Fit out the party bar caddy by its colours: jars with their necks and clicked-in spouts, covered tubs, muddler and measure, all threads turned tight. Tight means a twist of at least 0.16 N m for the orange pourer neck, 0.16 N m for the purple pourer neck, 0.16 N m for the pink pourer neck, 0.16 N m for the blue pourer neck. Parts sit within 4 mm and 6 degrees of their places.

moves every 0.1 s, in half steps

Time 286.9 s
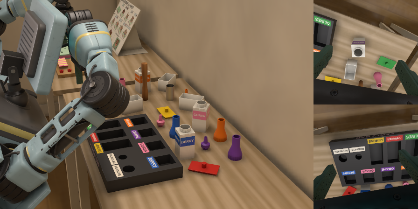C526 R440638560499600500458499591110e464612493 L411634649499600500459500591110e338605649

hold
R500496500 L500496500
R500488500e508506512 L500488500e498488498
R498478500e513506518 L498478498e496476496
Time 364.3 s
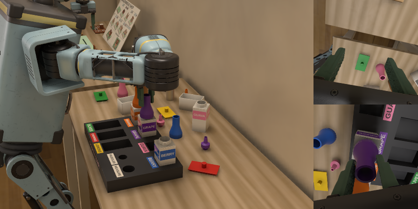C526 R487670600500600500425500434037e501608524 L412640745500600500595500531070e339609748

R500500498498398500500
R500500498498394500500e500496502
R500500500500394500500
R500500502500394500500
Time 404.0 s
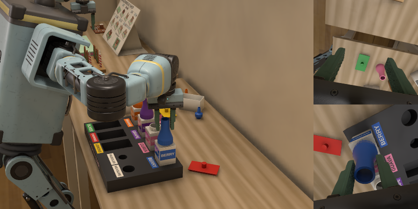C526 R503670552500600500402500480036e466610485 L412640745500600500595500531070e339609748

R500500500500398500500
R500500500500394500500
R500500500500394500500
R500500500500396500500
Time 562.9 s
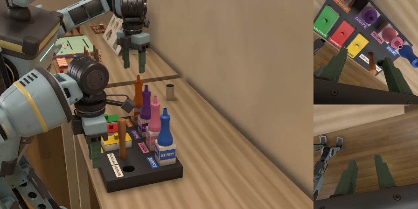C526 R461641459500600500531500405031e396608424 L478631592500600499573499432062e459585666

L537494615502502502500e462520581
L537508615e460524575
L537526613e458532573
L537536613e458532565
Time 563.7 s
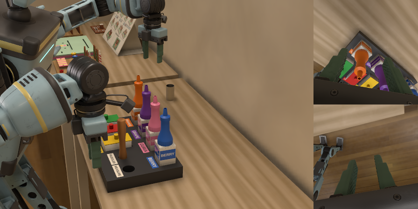C526 R461640459501600500531500405031e396608424 L494642641499600500572500431062e441598695

L535548607e467524531
L535548609e471518525
L533548607
L533548607502502498500
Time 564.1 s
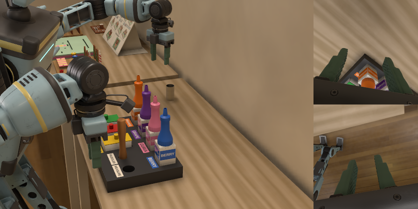C526 R460640459500600500531500405031e396608424 L502653664499600499571500430062e435603701

L535548607
L535550605
L533560597500502500500
L528574587e510520494
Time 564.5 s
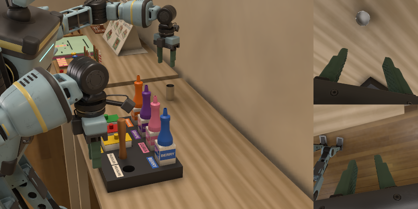C526 R460641459500600500531500405031e396608424 L509665687499600499570500429062e434609702

L522590563e516524490
L515596542e516532490
L509578520502502498500e512528492
L504556506
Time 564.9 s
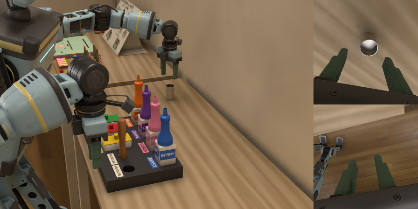C526 R461641459500600500531500405031e396609424 L512684697499600500570501428062e437615700

L504522500
L498510498
L500500498
hold
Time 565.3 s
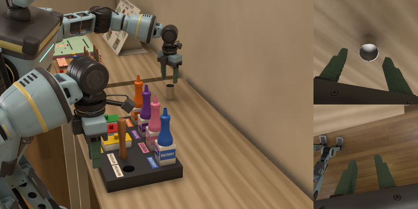C526 R461641459500600500531500405031e396608424 L512687697500600500570500428062e437616699

L502502498
L504512496
L506524494
L506538494
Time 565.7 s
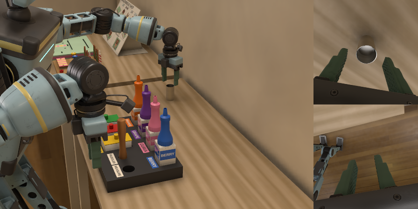C526 R461641459500600500531500405031e396608424 L513691696500600500570500428062e438617699

L504546496
L502540500
L500528500
L500516500
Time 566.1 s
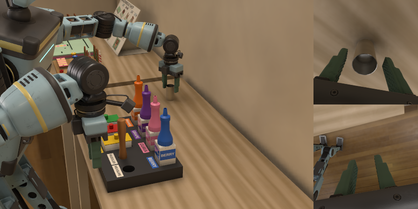C526 R461641459500600500531500405031e396608424 L514699696500600500570500428062e440621697

hold
hold
L500498500500500500472
hold
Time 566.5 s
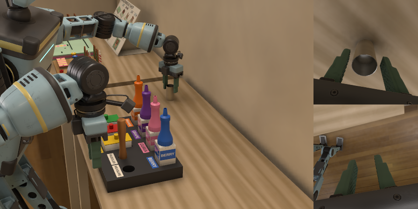C526 R461641459500600500531500405031e396608424 L514699696500600500569500428046e440621697

hold
hold
hold
hold
L500480498500500500496
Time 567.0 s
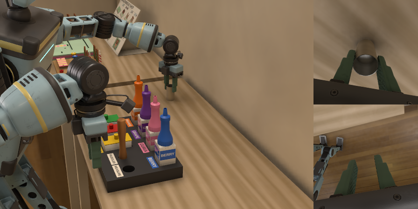C526 R461641459500600500531500405031e396608424 L514699696500600500570500428036e440621697

L500456492
L497428468500504500500e492464510
L494416438500510500500e490458510
L494416414500516500500e498464504
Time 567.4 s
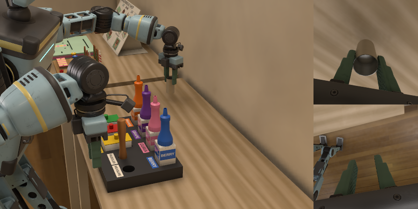C526 R461640459500600500531500405031e396608424 L513685689501600500567500426036e438614699

L493430398498522502500e510474494
L495434390498524502500e514474488
L493436388500524502500e521476481
L491436386500524500500e527476475
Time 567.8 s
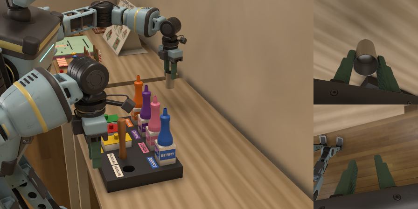C526 R461641459500600500531500405031e396608424 L511670666500600500553500415036e441609697

L491438386498524500500e533476469
L493436388498524500500e537474463
L493440388500524502500e539472457
L493436388500524500500e541466449
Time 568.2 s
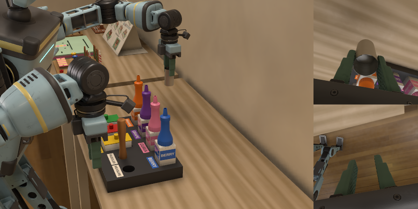C526 R461641459500600500531500405031e396608424 L510656642500600500537500407036e449603689

L491438386498522500500e540470445
L491438386498522500500e540466437
L489440388500524500500
L485440386500524500500
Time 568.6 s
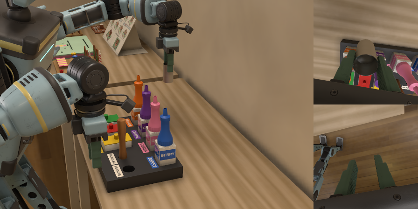C526 R461640459501600500531500405031e396608424 L507642617500600500520500402036e457595675

L479452385500524500500
L473456383498524500500e530470419
L465462383498524500500e522468421
L455476385500522500500e520478421
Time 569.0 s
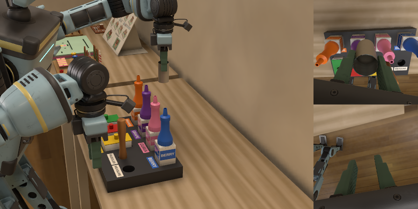C526 R461641459500600500531500405031e396608424 L501633592500600500502500400036e464589658

L447492387500522500500e516488426
L441514390500524500500e516500424
L441532394498524500500e514508426
L443556402498524500500e514522428
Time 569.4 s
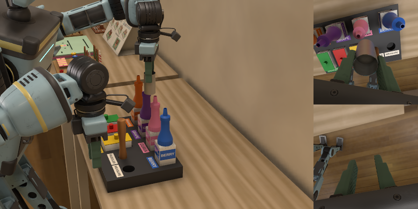C526 R461641459500600500531500405031e396608424 L489635568500600500484500401036e467589641

L449568409500524500500e512532428
L452580415500524500500e508538430
L456590421500524500500e506544430
L460598431498524500500e504552438
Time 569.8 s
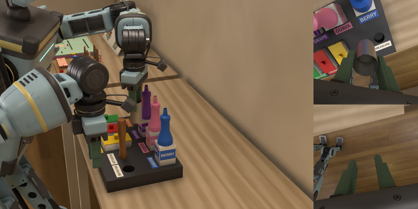C526 R461640459500600500531500405031e396608424 L478652549500600500466500406036e469596625

L466606441498524500500e500558446
L477608459500522498500e499558458
L487610476500520498500e497558470
L494590490500516500500e500550486
